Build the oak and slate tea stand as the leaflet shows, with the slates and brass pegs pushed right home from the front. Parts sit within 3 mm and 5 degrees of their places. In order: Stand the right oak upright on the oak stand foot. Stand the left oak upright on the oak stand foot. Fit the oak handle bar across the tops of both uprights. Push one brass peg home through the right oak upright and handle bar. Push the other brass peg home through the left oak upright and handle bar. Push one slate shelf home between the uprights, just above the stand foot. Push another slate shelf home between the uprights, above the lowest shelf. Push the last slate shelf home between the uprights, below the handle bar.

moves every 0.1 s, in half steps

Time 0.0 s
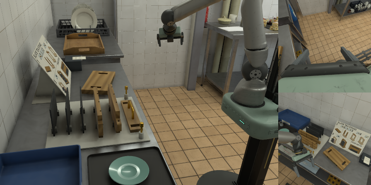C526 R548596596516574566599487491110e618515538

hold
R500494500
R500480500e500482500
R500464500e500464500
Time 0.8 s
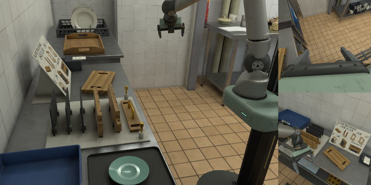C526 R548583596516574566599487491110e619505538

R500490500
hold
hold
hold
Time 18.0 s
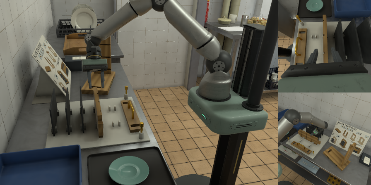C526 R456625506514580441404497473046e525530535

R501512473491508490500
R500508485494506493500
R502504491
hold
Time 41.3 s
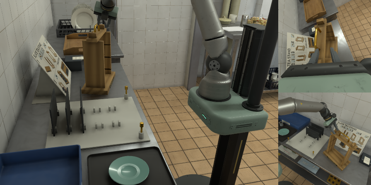C526 R457569580476576560597524508038e559507538

R553562439508492483500
R549568442507494486500
R544574447505494488500
R543578452506496490500e497500495
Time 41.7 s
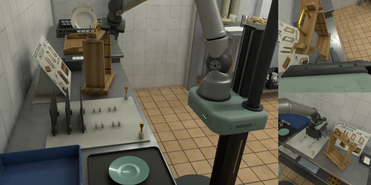C526 R468584567481575563598513514038e562505533

R541580452506498490500
R540582453504498493500
R540584453504498493500
R540584455505500495500
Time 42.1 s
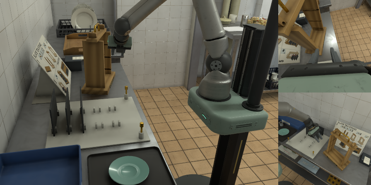C526 R476600558483573566598508517038e558506532

R538584455505500495500
R536584454505500495500
R534584456505498497500
R531582459505496497500e444532498
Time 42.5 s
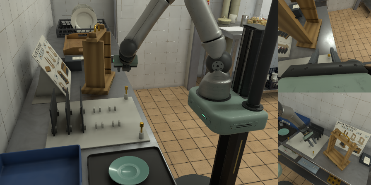C526 R484618548486571569598503517038e548511530

R527572466503494497500e449532501
R519558477501494498500
R511540487501494498500
R505524495
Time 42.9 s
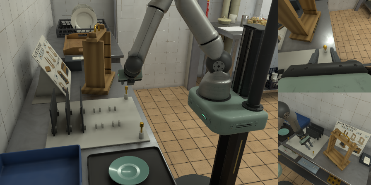C526 R489633542484569570598501522038e539517529

R501510498500498498500
hold
R500500500
hold
hold
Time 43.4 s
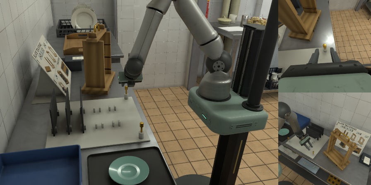C526 R489635541484569570597500523038e538518529

R499504504
R498508509
R497514513
R497520519
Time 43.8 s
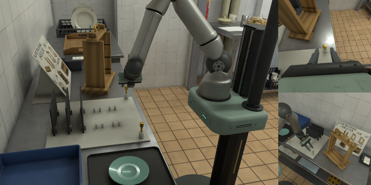C526 R489637544484569570597500523038e536519530

R496526524
R494526526
R493522522
R496518517
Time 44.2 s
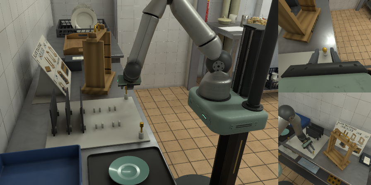C526 R488642549484569570597500523038e533522533

R499510511
R500506506
hold
hold
R500500500500500500462
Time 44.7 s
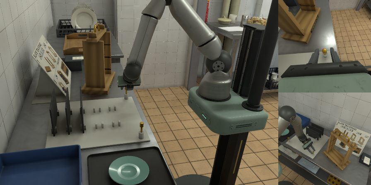C526 R487644550484569570597500523038e532523533

hold
hold
hold
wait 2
R500494500
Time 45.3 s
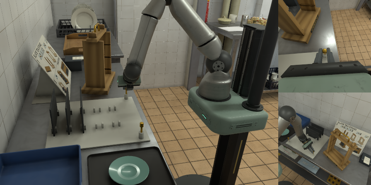C526 R487644550484569570597500523014e532523533

R500488500
R500478500
R500468500
R500458500
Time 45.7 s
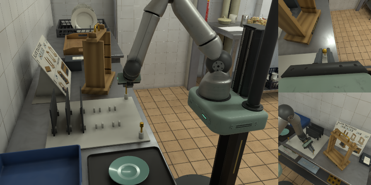C526 R487640550484569570597500523014e535520533

R500450500498502500500
R499450504495504505500
R500452508492508508500
R500456516486512512500e552470509
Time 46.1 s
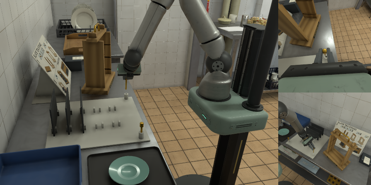C526 R487628551484571568598504520014e545513532

R498460525484516517500
R499464535482520519500
R499466537480522520500
R501470543478522520500
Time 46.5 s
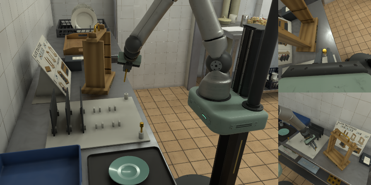C526 R487620558483578560598519504014e557507534

R502472547479522522500
R500472548481522521500
R500472548480522520500
R500472549480522520500
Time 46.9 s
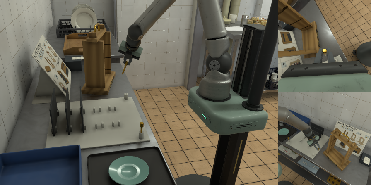C526 R487614568479584551593533483014e566504534

R503472551481522521500
R501472551481522521500
R501472553479520522500
R501474553478520520500
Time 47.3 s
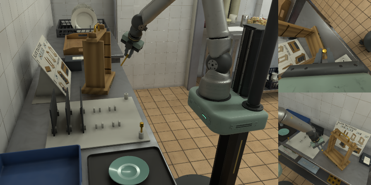C526 R488608579473587541582543463014e573502535

R501472551480522520500
R501472551481522521500
R501470551481522521500
R501472551480522520500
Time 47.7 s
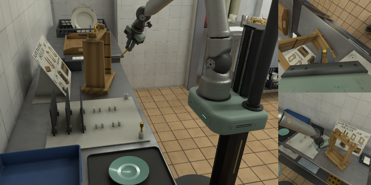C526 R488602591465588533567548443014e577502538

R498472550480522520500
R498472548479522522500
R496472549479522522500
R494472549479522522500e515506535
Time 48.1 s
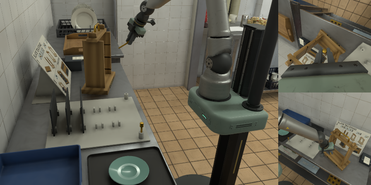C526 R487596602456586526548547426014e580503543

R493472547480520520500
R493472547480520520500
R486476543479522522500
R484476541479522522500
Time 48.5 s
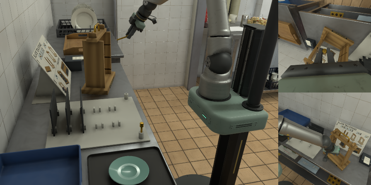C526 R485590612447582520528540413014e582504550

R481476538478522520500
R476478535478520520500
R469482533481520521500
R463484526482520519500
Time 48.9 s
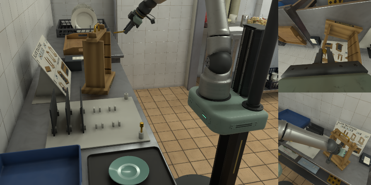C526 R480585620437576517508528404014e583507558

R459486519484518517500
R460492512487512514500
R467494508490508511500
R478496504
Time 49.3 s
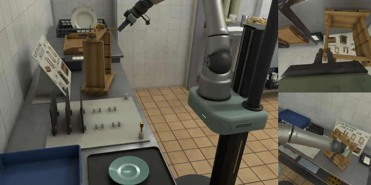C526 R472583623432571515496518402014e580510563

R488500501
R494500501500502500500
hold
hold
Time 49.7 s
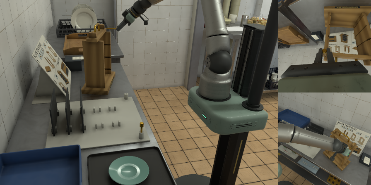C526 R470583623431571516495517402014e579511563

hold
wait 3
R498500499
R494500500
R490500501
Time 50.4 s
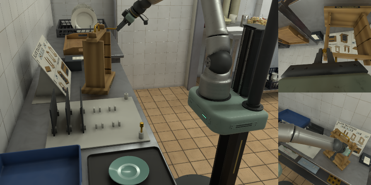C526 R469583623431571516495517402014e578511563

R486500502
R482500501
R479500499
R473498501
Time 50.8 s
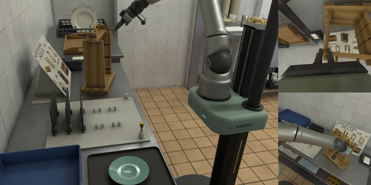C526 R466583623431571516495517402014e576512564

R468500502
R462500504
R461500502
R467500500
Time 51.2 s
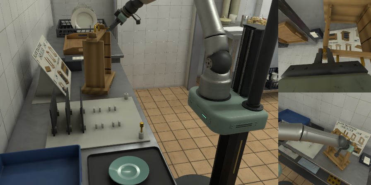C526 R458583624432571516495517402014e570515566

R475498500
R486500502
R492500500
hold
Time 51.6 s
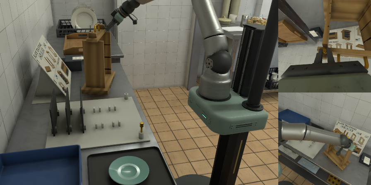C526 R454583624431571516495517402014e567516567

hold
R500498500500500500516
hold
R500500500
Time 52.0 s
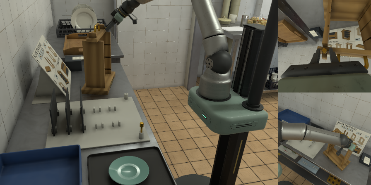C526 R454583624431571516495517402030e567516567

hold
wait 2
R506498500
R514494498
R527488493498502499500
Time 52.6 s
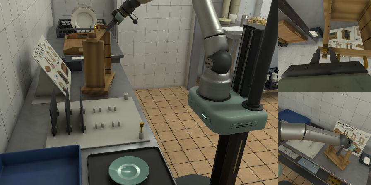C526 R455582624431571516495517402030e568515566

R536486487495504497500
R544488476492508494500
R548494463487512491508
R546504447484516487500
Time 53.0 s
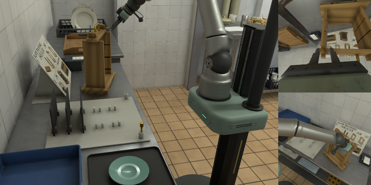C526 R465580619435575516489511401038e573510559

R543516435479520483500
R539522426477522481500
R537526418477522481500
R538528414477522481500
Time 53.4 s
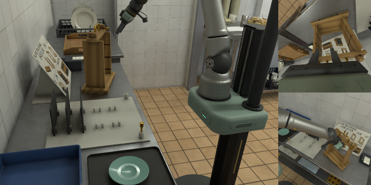C526 R473584603448585512474498403038e574505547

R535528411477522481500
R534530409477520481500
R533532405477520481500
R533532405477522481500
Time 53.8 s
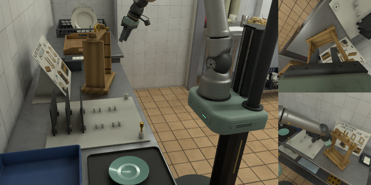C526 R480590585460591505460487409038e576502538

R532532401477522481500
R532532401477522481500
R532532399475522482500
R530534399475522482500
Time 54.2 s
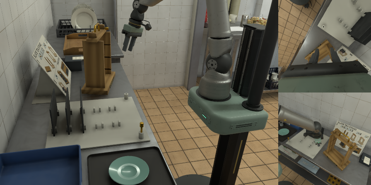C526 R488598561474596492441478423038e577501532

R528534400477520483500
R528534400477520483500
R528534398477522481500
R526536398477522481500e492502502
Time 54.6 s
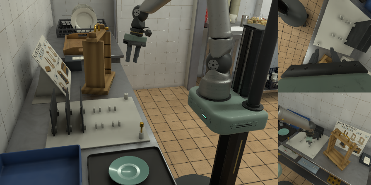C526 R495605539485597479426475438038e577500529

R526536400475522482500
R525536405475522484500
R523536403477520483500
R521536404477520481500
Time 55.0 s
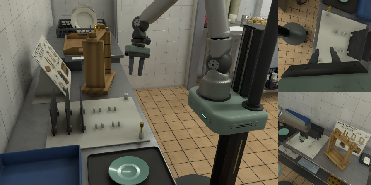C526 R499613520492594466415475454038e574501530

R521536404475522482500
R520538408477522483500
R518538411477522483500
R515538414477522483500e454520528
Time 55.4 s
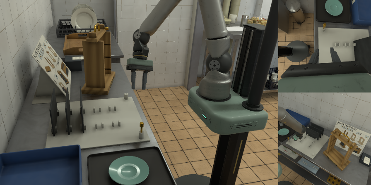C526 R504622496498586449405482475038e566504533

R516538416477522481500
R515538420475522482500
R512538425477522483500
R509534438480518487500
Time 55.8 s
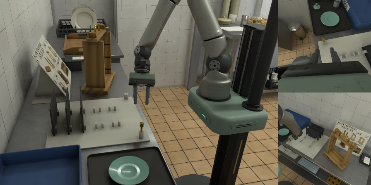C526 R507630478499576435400494494038e552511540

R506526449485514489500
R504518466490510492500
R503510481493506496500
R502504493496504499500
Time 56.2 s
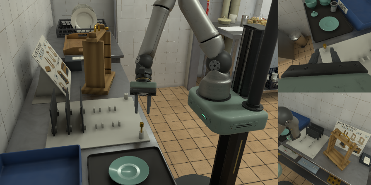C526 R508635470498570429400500502038e544517546

R500502498
hold
hold
hold
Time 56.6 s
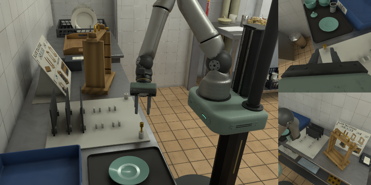C526 R508635470498569428400500503038e544518547

R499502496
R500508492
R498514486
R499520482
